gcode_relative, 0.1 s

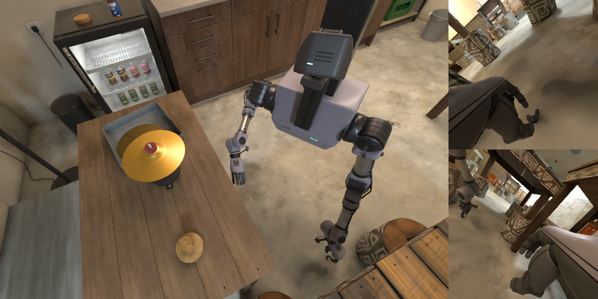R 214 -216 326, 25 24 -94, 67 66 34, 48, tips 15 15 124, 23 78 125, 5 78 125, -14 79 122, -35 79 110. L 223 414 40, 1 1 -100, -42 -91 -2, 18, tips 15 -24 124, 22 -69 125, 5 -44 74, -11 -40 67, -27 -37 60. Base. Camera 714 108 1448, -45 -39 -81, -58 81 -7

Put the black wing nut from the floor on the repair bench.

T1 G91 G1 X0.0 Y0.0 Z0.0 A0.0 B0.0 C0.0 S48.1
T2 G91 G1 X0.2 Y0.2 Z-6.9 A0.0 B0.0 C0.0 S18.1
